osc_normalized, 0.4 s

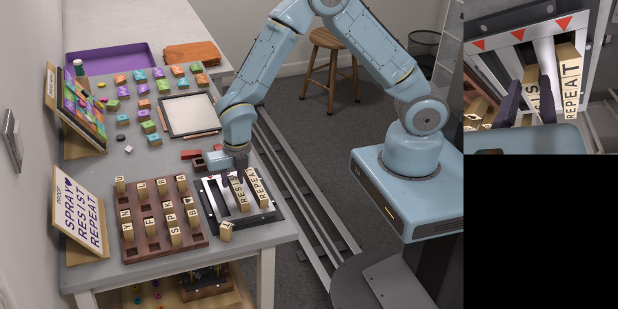R 549 4 30, 0 1 -100, -100 -3 0, 28. Base. Camera 779 939 794, -18 -79 -58, -97 25 -3

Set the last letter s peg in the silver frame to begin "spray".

[0.027, 0.030, 0.225, 0.000, 0.000, 0.000, 0.21, 0.000, 0.000, 0.000]
